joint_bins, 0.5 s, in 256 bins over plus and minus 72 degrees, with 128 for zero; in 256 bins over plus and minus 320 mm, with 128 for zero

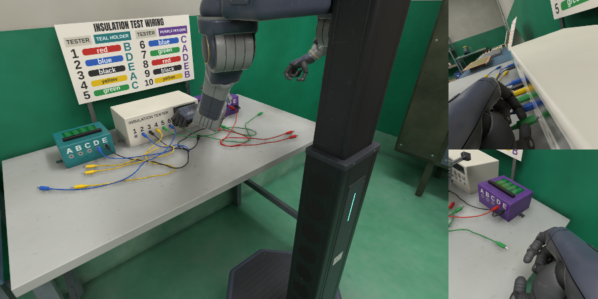R joints 84 48 -48 80 79 -100 -31, 398 -428 164, -14 39 -91, 94 34 0, 12, tips 18 28 106, 17 66 108, 6 43 74, -10 40 66, -21 39 59. L joints -21 42 -34 42 -38 -106 134, 567 120 40, 40 38 -84, 1 -91 -41, 1, tips 18 -34 108, 18 -54 110, 7 -46 62, -10 -43 56, -22 -42 51. Torso joints 662. Base. Camera -416 595 532, 70 -51 -50, -61 -79 -3

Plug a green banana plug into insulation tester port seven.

127 128 128 127 128 128 128 30 128 128 128 128 128 128 128 128 128 128 128 128 128 128 128 125 134 130 117 130 131 131 0 128 128 128 128 128 128 128 128 128 128 128 128 128 128 128 128 128 128 128
